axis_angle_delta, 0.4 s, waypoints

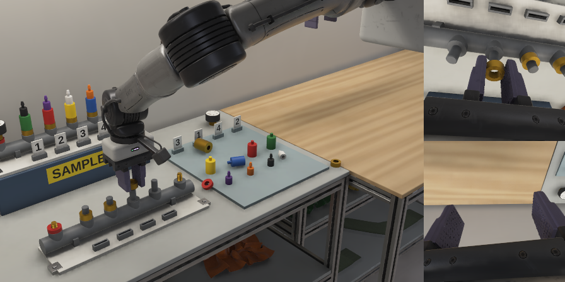R 380 -202 1057, 0 0 -100, 0 100 0, 94. L 370 539 856, 0 0 -100, 19 98 0, 23. Base. Camera -408 1152 1428, 60 -67 -44, -75 -66 -1

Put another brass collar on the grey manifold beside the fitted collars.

right position: 0.0 0.0 0.0
left position: 0.0 0.0 -0.7; rotation: 0.00 0.00 -1.00 14.8; gripper: 0.0
base: 0.0 0.0 0.0
